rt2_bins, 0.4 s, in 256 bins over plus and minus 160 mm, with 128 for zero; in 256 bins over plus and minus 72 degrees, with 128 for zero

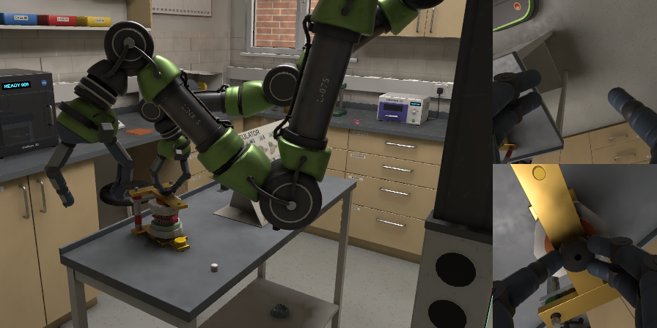R 637 27 163, 12 16 -98, 57 80 20, 20, tips 0 -18 144, 12 19 146, -12 18 145. L 386 459 333, 0 0 -100, 40 91 0, 60, tips 0 39 145, 12 -38 146, -12 -38 147. Base. Camera -182 883 590, 52 -80 -29, -83 -55 2

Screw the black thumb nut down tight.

0 127 130 129 129 128 45 246 128 128 128 128 128 128 128 128 128 128 128 128 128 128 128 133 128 128 128 128 128 128 128 128 128 128 128 128
